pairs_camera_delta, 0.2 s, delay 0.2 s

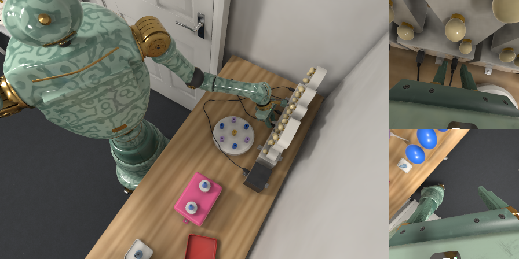R -635 394 532, 2 40 91, -88 43 -17, 110. L 366 -34 1150, 44 60 67, -53 78 -34, 32. Base. Camera 1102, -2 -41 -91

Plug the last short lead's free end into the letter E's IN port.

R: position x=+0 y=+0 z=+0 | L: position x=-32 y=-56 z=-20 rotation rx=+0.1 ry=-7.4 rz=-15.2 | base forward=+0 left=+0 turn_left=+0.0
